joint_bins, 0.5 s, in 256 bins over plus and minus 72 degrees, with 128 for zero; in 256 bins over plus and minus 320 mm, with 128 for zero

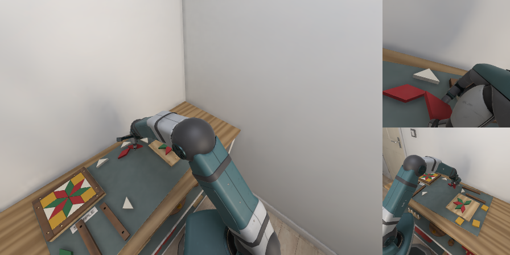R joints -51 37 88 20 29, 454 534 78, -21 20 -96, 88 47 -9, 18, tips 17 23 124, 15 69 125, 6 43 68. Torso joints 546. Base. Camera 21 178 680, 71 4 -71, 6 -100 0

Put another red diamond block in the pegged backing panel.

150 118 147 123 137 8 127 128 128 128 128 128 128 128 128 128 128 128 128
